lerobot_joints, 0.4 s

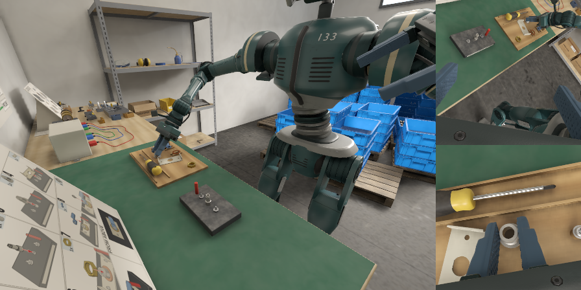R joints 25 79 -54 113 -147 38 55, 468 -390 35, 66 1 -76, 3 -100 1, 21. L joints 8 55 40 140 -61 92 13, 284 230 350, 34 -77 -55, -75 -57 34, 110. Torso joints 460. Base. Camera 716 337 388, -56 -72 -42, -78 63 -3
{"right_j1.pos": 24.9, "right_j2.pos": 79.2, "right_j3.pos": -54.0, "right_j4.pos": 112.6, "right_j5.pos": -147.0, "right_j6.pos": 37.7, "right_j7.pos": 54.8, "right_grip.pos": 19, "left_j1.pos": 8.1, "left_j2.pos": 55.1, "left_j3.pos": 40.0, "left_j4.pos": 140.0, "left_j5.pos": -60.7, "left_j6.pos": 91.8, "left_j7.pos": 13.1, "left_grip.pos": 100, "t1.pos": 459.8, "forward.pos": 0.0, "left.pos": 0.0, "turn_left.pos": 0.0}

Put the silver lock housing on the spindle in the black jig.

{"right_j1.pos": 25.5, "right_j2.pos": 80.0, "right_j3.pos": -53.6, "right_j4.pos": 113.6, "right_j5.pos": -145.7, "right_j6.pos": 38.3, "right_j7.pos": 54.4, "right_grip.pos": 0, "left_j1.pos": 8.1, "left_j2.pos": 55.0, "left_j3.pos": 40.1, "left_j4.pos": 140.1, "left_j5.pos": -60.7, "left_j6.pos": 91.9, "left_j7.pos": 13.1, "left_grip.pos": 100, "t1.pos": 459.8, "forward.pos": 0.0, "left.pos": -0.1, "turn_left.pos": 0.0}
